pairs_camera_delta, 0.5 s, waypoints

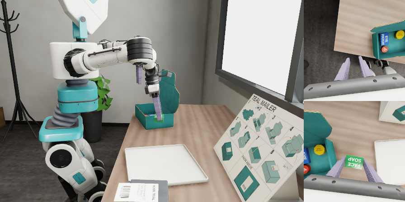R 39 73 1106, 20 95 23, -5 24 -97, 70. L -91 -135 1547, -1 97 26, 30 25 -92, 36. Base. Camera 1249, 1 -97 -26

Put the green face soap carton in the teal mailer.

R: position x=-27 y=-61 z=+171 rotation rx=+0.8 ry=-19.7 rz=-4.8 grip=-2 | L: position x=+0 y=+0 z=+0 rotation rx=-0.1 ry=+0.0 rz=+0.0 | base forward=+0 left=+0 turn_left=+0.0
